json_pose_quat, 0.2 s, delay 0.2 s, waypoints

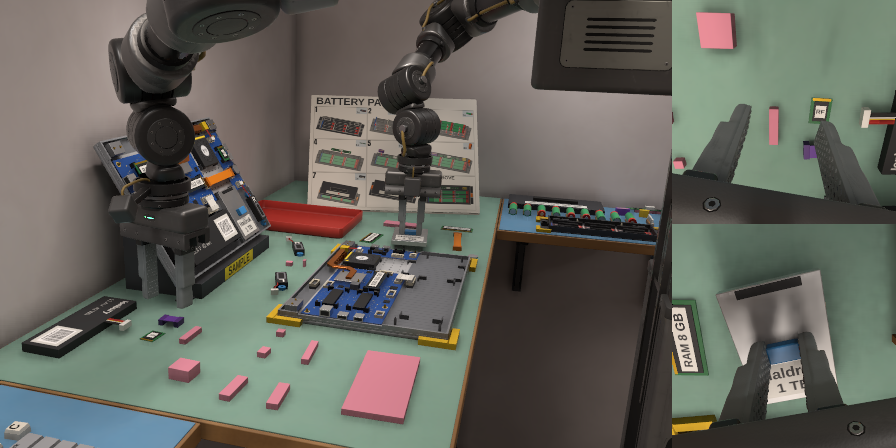R 363 -301 853, 0 0 -100, -99 -16 0, 23. L 556 293 898, 0 0 -100, 98 -20 0, 50. Base. Camera 95 987 1222, 30 -91 -27, -95 -32 3
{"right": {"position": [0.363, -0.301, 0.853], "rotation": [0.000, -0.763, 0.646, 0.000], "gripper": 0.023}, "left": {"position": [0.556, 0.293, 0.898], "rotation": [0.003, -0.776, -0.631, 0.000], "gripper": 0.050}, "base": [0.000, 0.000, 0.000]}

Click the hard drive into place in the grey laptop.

{"right": {"position": [0.361, -0.299, 0.878], "gripper": 0.013}, "left": {"position": [0.556, 0.293, 0.899]}}
